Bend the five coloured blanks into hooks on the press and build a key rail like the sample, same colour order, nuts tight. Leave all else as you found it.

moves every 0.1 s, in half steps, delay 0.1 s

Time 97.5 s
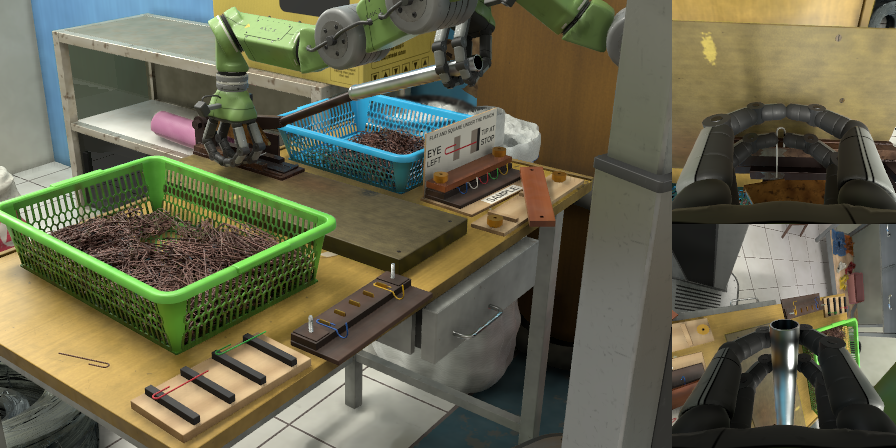C525 R550589580485577438435445448000t519494646i518502645m482504645r482496645e625578599 L451646637495600493421501562000t518508630i518495630m482486631r482508631e509574588

L510500511
hold
hold
L504498498
hold
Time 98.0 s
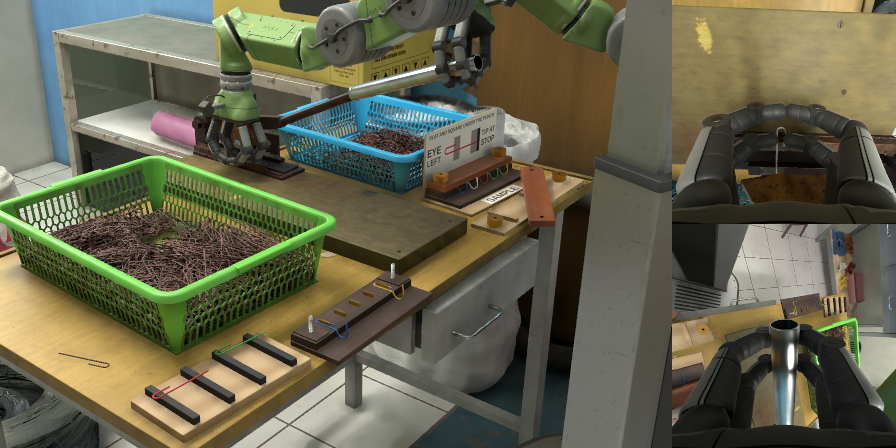C525 R550589580485577438435445448000t519493646i518502645m482504645r482496645e625578599 L452647639495600493421500562000t518508630i518495630m482486631r482508631e510573589

hold
Lt500500499i500501499m500503498r500497498
Lt500504500i500495500m500500499r500502499
Lt500509501i500488501m500497500r500508500
Lt500510501i500487501m500496501r500510500
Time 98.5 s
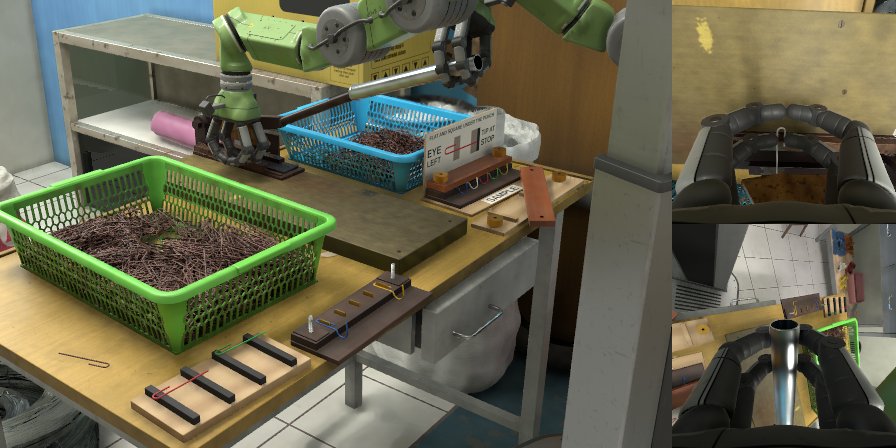C525 R550589580485577438435445448000t519493646i518502645m482504645r482496645e625578599 L452647639495600493421500562001t518510630i518493630m482486630r482508630e510573589

Lt500507500
Lm500498500
hold
Lt500499500i500500499
Li500501500
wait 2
R503496499
hold
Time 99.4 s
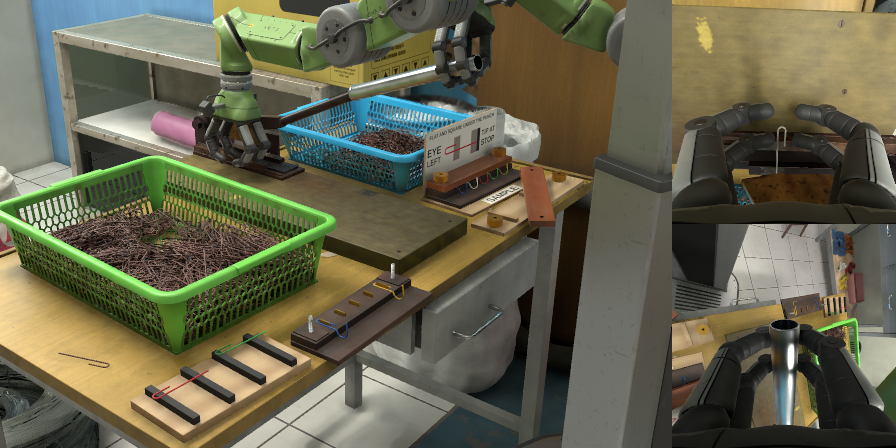C525 R550589580485577438435445448000t519494646i518502645m482504645r482496645e625578599 L452647639495600493421500562020t518518631i518482631m482482631r482518631e510573589

hold
hold
R501498498t500524487i500471481m500470481r500530481 L494496487t500504500i500496500m500496500r500504500
Rt500506498i500492497m500492497r500508497 L485492475500498500500t500510501i500490500m500490500r500510500
Rt500499500i500501500m500501500r500499500 L482480456501490498500t500511501i500489500m500489500r500511500
